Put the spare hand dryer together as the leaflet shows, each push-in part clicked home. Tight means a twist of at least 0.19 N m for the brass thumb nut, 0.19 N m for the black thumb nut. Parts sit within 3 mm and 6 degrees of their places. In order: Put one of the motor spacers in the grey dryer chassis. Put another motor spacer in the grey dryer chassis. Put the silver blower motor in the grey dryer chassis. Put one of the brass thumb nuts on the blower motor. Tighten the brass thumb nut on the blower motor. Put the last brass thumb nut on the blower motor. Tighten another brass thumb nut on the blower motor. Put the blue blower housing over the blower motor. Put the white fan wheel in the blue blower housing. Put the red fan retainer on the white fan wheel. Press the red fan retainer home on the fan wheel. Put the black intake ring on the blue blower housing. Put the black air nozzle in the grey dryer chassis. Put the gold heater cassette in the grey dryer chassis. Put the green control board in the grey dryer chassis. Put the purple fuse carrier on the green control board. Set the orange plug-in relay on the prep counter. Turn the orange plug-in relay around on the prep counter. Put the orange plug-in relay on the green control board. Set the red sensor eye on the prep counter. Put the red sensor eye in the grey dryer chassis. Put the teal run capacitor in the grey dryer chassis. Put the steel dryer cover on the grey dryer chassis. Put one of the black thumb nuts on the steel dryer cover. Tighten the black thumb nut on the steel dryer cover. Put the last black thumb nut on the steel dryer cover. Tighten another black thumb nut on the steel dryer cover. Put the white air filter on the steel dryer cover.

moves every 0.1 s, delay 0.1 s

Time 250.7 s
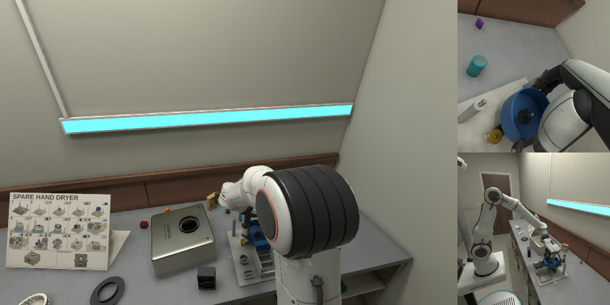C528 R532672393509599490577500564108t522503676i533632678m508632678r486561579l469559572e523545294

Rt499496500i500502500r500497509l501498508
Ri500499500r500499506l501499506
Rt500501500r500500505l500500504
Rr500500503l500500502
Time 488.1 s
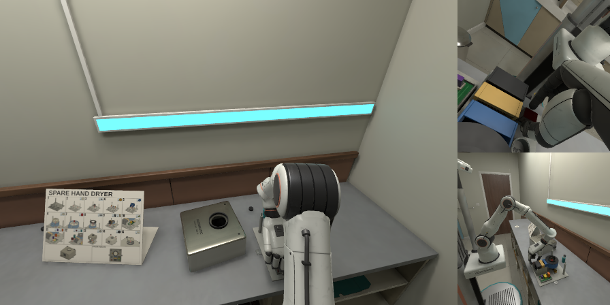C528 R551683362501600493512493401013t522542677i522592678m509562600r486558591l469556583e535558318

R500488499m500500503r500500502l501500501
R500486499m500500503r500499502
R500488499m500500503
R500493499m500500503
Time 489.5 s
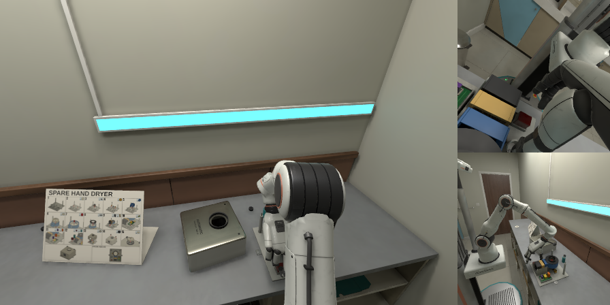C528 R551678362501600493512493401112t521494678i528640679m505615675r486557594l470556584e535556315

Rm502514500
Ri501501500
Rt500499500
hold
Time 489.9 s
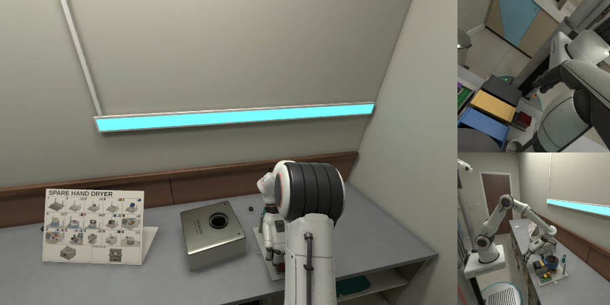C528 R551678362501600493512493401136t522485675i534649677m509649678r486557594l470556584e535555315

hold
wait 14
R500498499t500503501i500498501m500499500
R500491499t500512501i500491501m500494499
R500483500t500517501i500486501m500488499
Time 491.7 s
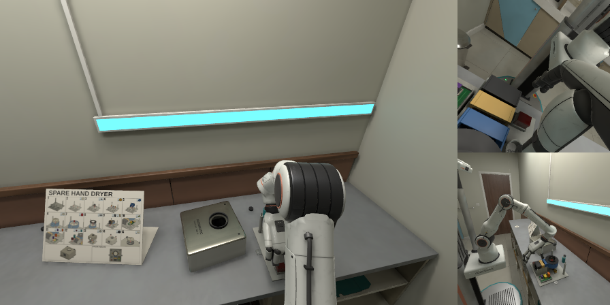C528 R551677362501600493512493401136t521486676i534648677m509649678r486557594l470556584e535555315

R500474502500499500500t500514501i500489500m500488500
R500468504500497500500t500512500i500490499m500487500
R500465510500495500500t500513500i500489500m500487500
R499465516500493500500t500512500i500488500m500488500
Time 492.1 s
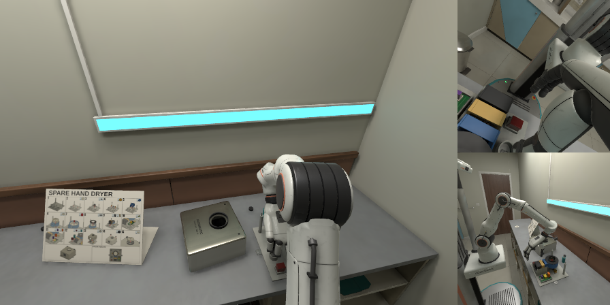C528 R551665364501600494516494401104t522506677i534630678m509632678r486557594l470556584e534552311

R499469523500490500500t500512500i500487500m500488500
R498475527500488501500t500510500i500488500m500488500
R498483530500487501500t500509500i500488500m500488500
R498489530501486500500t500509500i500488500m500488500
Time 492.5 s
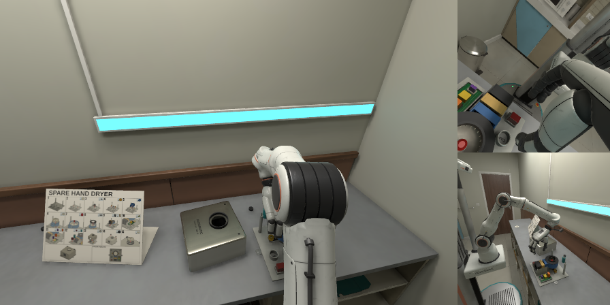C528 R550652374501600494531494405073t522521677i534614678m509616678r486557594l470556584e532553311

R499494531501486500500t500509500i500488500m500488500
R498497531501486501500t500509500i500489500m500488500
R499499530501486501500t500508500i500495500m500495500
R498499530502485500500t500503500i500497500m500496500
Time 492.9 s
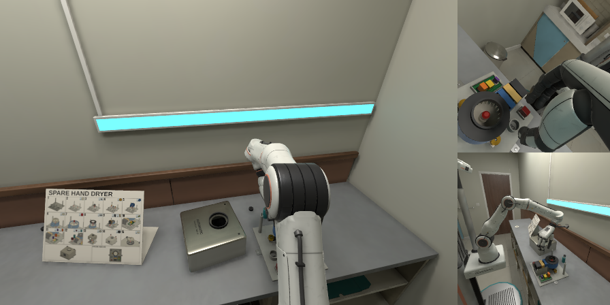C528 R550650388501600495550495414046t522532677i534599678m509600678r486557594l470556584e530557318

R498500531502485500500t500499500i500499500m500500501
R498500530502486501500t500503499i500497499m500497499r500500499l500500499
R499500530502486501500t500502500i500499500m500498500r500500501l500500501
R499499530502486500500t500505499i500498500m500497499r500500499l500500499
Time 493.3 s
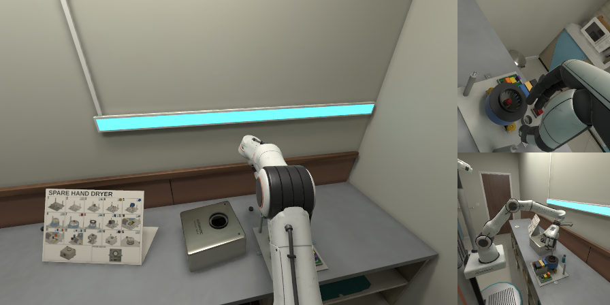C528 R549650403500600496569497428040t522535676i534596678m509597677r486557593l470555584e527564325

R498500531502486500500t501511498i499495499m500495499r500501496l500501497
R498500531502486501500t500499500i500501500m500501500r500500501l501500500
R498502530502486501500t499496501m500502501r500500502l501500502
R499505531502485500500
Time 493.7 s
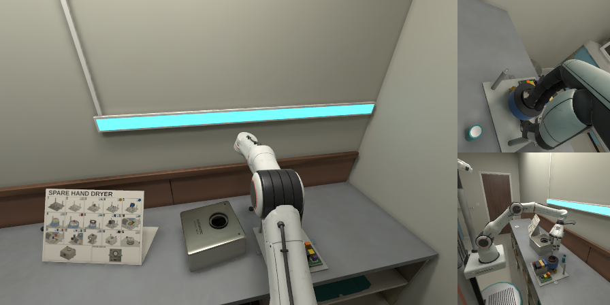C528 R548650415500600497581498442034t522539676i533595677m509596677r486557593l470556584e526569330

R498512531502486500500
R498518529503487501500
R499527524503488501500
R500532518502491500500
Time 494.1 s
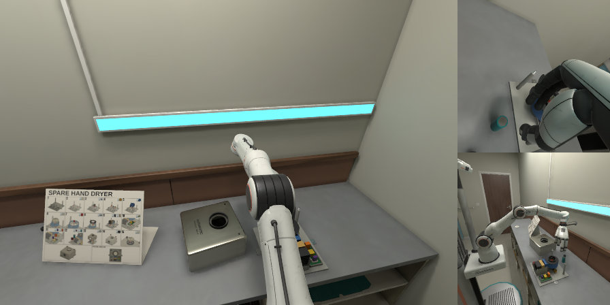C528 R547656428500600498592499460039t521536677i534597678m509597678r486557594l470556585e524576335

R500533511502494500500
R499530506502497500500
R500522501
R500516499
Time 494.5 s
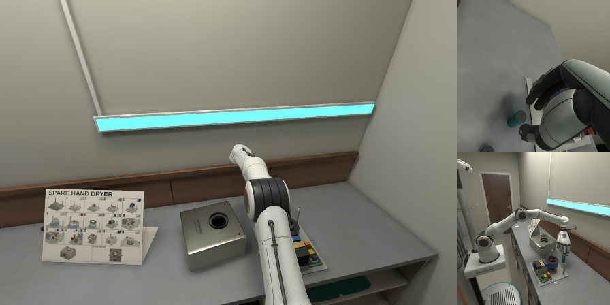C528 R547670433500600499594499467039t521536677i534597678m509597678r486557594l470556585e524581339

R501507499
hold
hold
R500499499
R500500499
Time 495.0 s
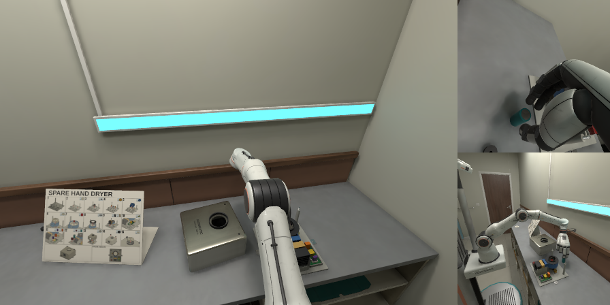C528 R547673433500600500594500467039t521536677i534597678m509597678r486557594l470556585e524582340

R503505499
R506511498
R505513498
R502512499
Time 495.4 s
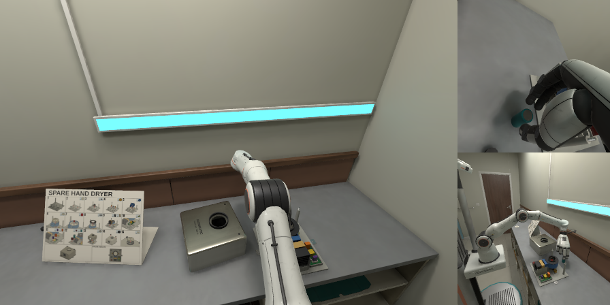C528 R549677433500600500594500467039t521536677i534597678m509597678r486557594l470556585e524583340

R500510499
R500507499
R500503499
hold
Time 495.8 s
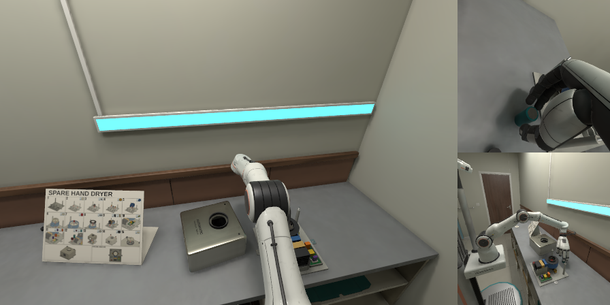C528 R549681433500600500594500467039t521536677i534597678m509597678r486557594l470556585e524585341

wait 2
Rt500505500i500496500m500495500
hold
Rt500505500i500496500m500495500
Rt500504500i500496500m500495500
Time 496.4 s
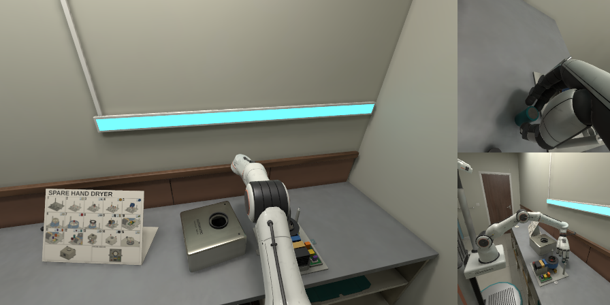C528 R549681433500600500594500467032t521540677i534594678m509593678r486557594l470556585e524585341

Rt500504500i500496500m500495500
Rt500504500i500496500m500495500
Rt500499500i500496500m500498500
Rt500506498i500497499m500496498l500500499
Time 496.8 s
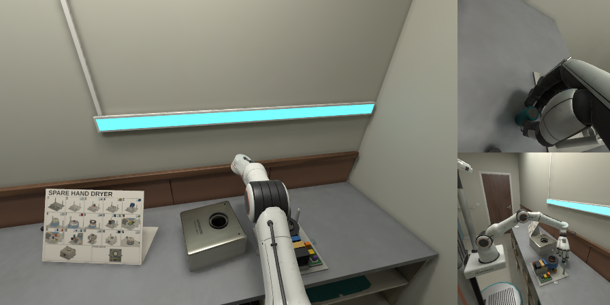C528 R549681433500600500594500467024t522543677i534589678m509588678r486557594l470556585e524585341

Rt502523493i498491497m499489495r500500497l500500497
Rt504538485i497484494m499483492r500500496l501500496
Rt504541483i497481493m499481491r500500496l501501496
Ri497480493m499481491r500500496l501501496
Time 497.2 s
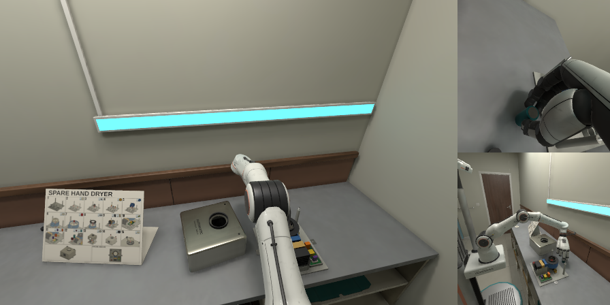C528 R549681433500600500594500467020t522546676i533588678m508586677r486557591l470556582e524585341

Rt503536486i497481494m499482492r500500496l501501496
Rt502529490i497485495m500485494r500501496l500501497
Rt502527491i498486495m500486494r500501496l500501497
R500495499r500501496l500501497
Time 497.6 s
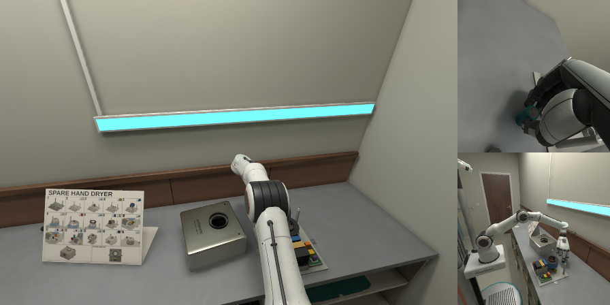C528 R549681433500600500594500467019t522547676i533588678m508586678r486557586l470557577e524585341

R500489499r499501496l500501497
R500479499
R501469498r499502498l500501498
R501460493500502500500
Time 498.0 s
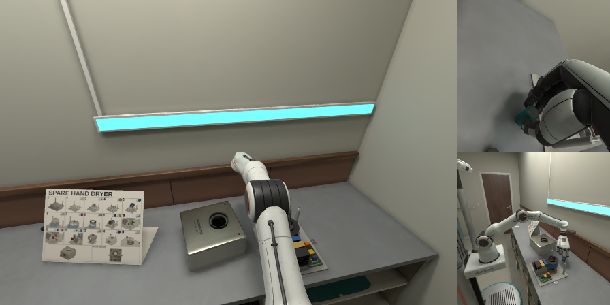C528 R549675433500600500594500467019t522546676i534588678m508586678r486559581l469559574e524581339

R500454485500505500500
R499456475499510500500t502532488i497484494m500484493r500502499
R499465464499514500500t503536486i497482494m500482492
R500477458499517500500t503540484i496480493m499481491
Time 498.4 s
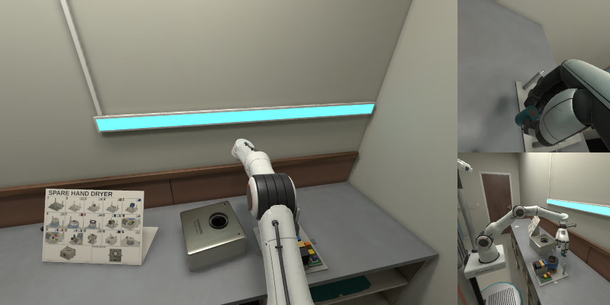C528 R549658427500600501591500459019t522546676i534588678m508586678r485560580l469559573e525574334

R499486454499518500500
R499493453499518500500
R499495452498519500500t503539484m500480491
R499497452498519500500
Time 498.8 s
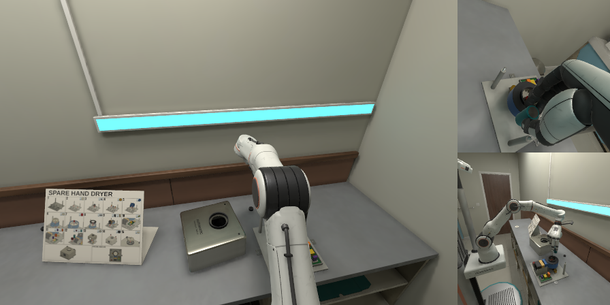C528 R548651406500600502576501435019t522547676i533588678m508586678r486561580l469559572e527560321

R499499452498519500500
R499507454498518500500
R500519456498518500500
R500531463498515500500
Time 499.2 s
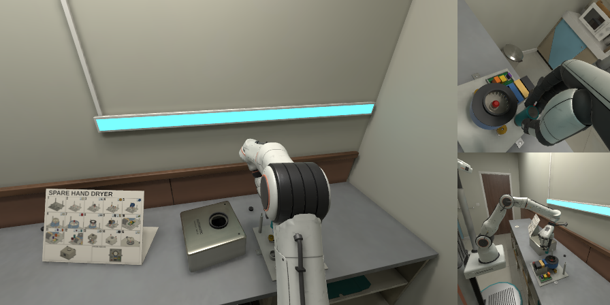C528 R548652386500600501555501416019t522547676i533588678m508586678r486561580l469559572e529553312

R500539475499510500500
R499538486499505501500
R500529493499502501500
R501517497
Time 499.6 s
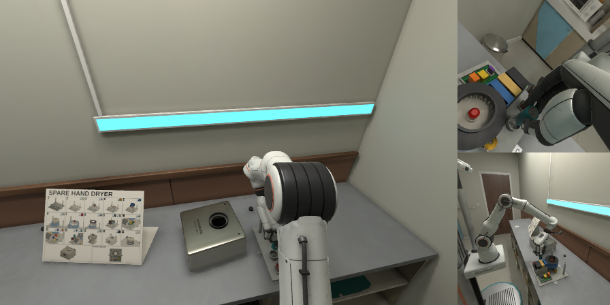C528 R547667377501600500544500410019t522547676i533588678m509586678r486561580l469559572e530554313

R500506499
R500500499
hold
hold
